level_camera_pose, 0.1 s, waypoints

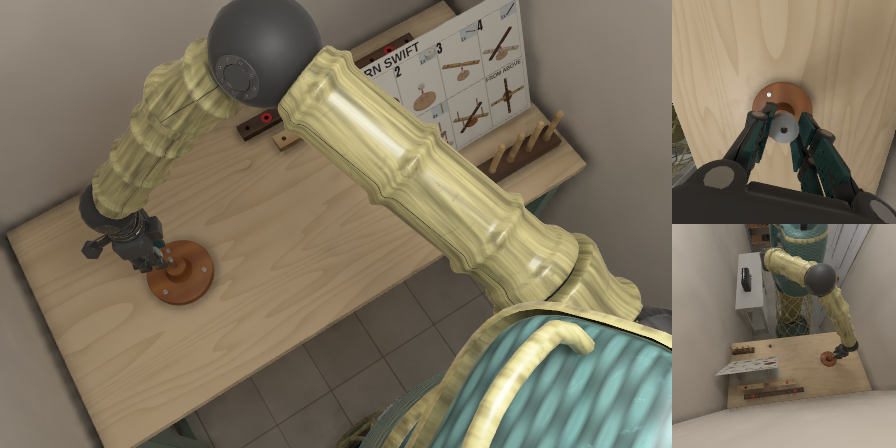R -377 1152 406, 0 100 0, -22 0 97, 31. Base. Camera 2116, -2 93 37, 100 2 0
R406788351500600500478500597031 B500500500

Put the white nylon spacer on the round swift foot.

R406790352500600501481499598021
